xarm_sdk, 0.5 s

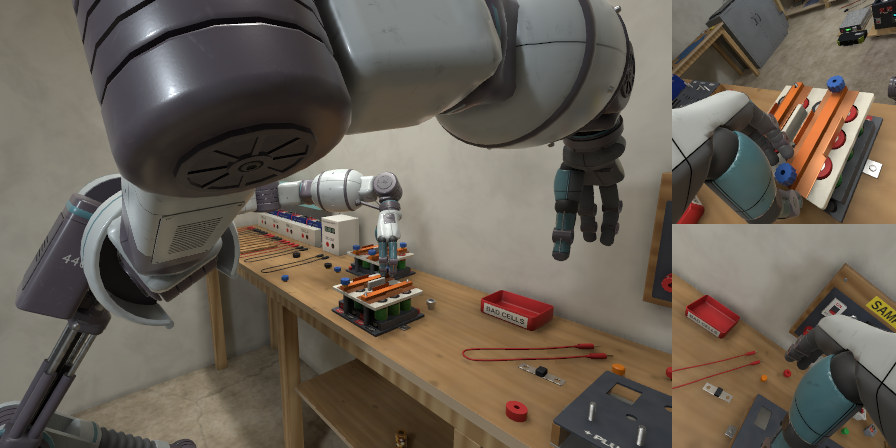R 583 -637 312, 0 0 -100, 100 0 0, 119, tips 21 -14 152, 30 130 154, 6 130 155. L 703 -107 111, 1 -1 -100, 63 78 0, 42, tips 22 -28 153, 34 -88 155, 9 -91 155. Base. Camera -54 -834 464, 60 77 -20, 78 -62 -3
right.set_servo_cartesian([582.5, -636.6, 311.8, 180.0, 0.0, 90.0])
right.set_gripper_position(850)
right.move_thumb(21.3, -13.6, 151.9)
right.move_index(29.9, 129.6, 153.6)
right.move_middle(5.7, 130.3, 154.5)
left.set_servo_cartesian([702.7, -106.8, 110.9, -179.9, 0.5, 141.0])
left.set_gripper_position(299)
left.move_thumb(21.6, -27.7, 152.8)
left.move_index(33.8, -88.5, 155.0)
left.move_middle(9.1, -91.3, 154.6)
base.move(0.0, 0.0, 0.0)

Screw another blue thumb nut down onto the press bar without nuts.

right.set_servo_cartesian([582.6, -636.6, 311.7, 180.0, 0.0, 90.0])
right.move_index(30.0, 129.5, 153.6)
right.move_middle(5.7, 130.2, 154.5)
left.set_servo_cartesian([689.2, -70.9, 143.7, -179.9, 0.5, 143.3])
left.set_gripper_position(281)
left.move_thumb(21.6, -28.3, 153.7)
left.move_index(34.0, -87.9, 154.9)
left.move_middle(9.1, -87.9, 155.1)
base.move(0.3, -0.1, 0.0)
